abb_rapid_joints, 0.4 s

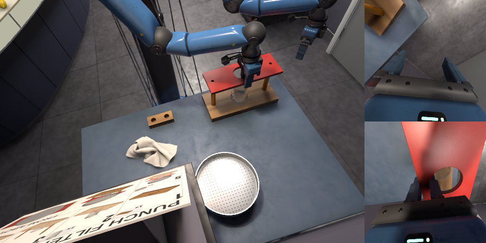R joints -43 24 79 -1 -102 -26, 445 126 181, 1 -1 -100, -94 35 -1, 24. L joints 30 16 89 0 -105 -12, 470 442 171, 0 0 -100, -31 95 0, 94. Torso joints 845. Base. Camera 840 -360 886, -49 21 -84, 58 80 -13
T_ROB_R: MoveAbsJ [-43.4,23.9,78.6,-0.6,-102.3,-26.2], vmax, fine, tool0;
T_ROB_R: g_MoveTo 24.2;
T_ROB_L: MoveAbsJ [30.1,15.7,89.1,0.1,-104.7,-12.1], vmax, fine, tool0;
T_ROB_L: g_MoveTo 94.0;
Set_torso [845.0];
Set_base [0.0,0.0,0.0];

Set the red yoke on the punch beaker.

T_ROB_R: MoveAbsJ [-43.2,24.8,77.2,0.1,-102.4,-26.2], vmax, fine, tool0;
T_ROB_R: g_MoveTo 12.4;
T_ROB_L: MoveAbsJ [30.2,15.7,89.1,0.1,-104.7,-12.1], vmax, fine, tool0;
Set_base [0.1,0.1,0.0];
